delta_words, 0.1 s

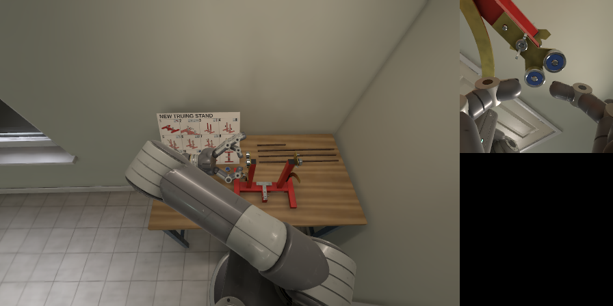R 48 680 406, 100 0 -1, 1 -73 69, 33, tips 0 -30 158, 30 107 170, 0 26 160, -30 107 170. Base. Camera 982, 0 83 55, 100 0 0

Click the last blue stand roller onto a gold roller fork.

R left 17 away 1 tipaway 0 open 1t500500500i500515490m500501500r500514490 B500500500
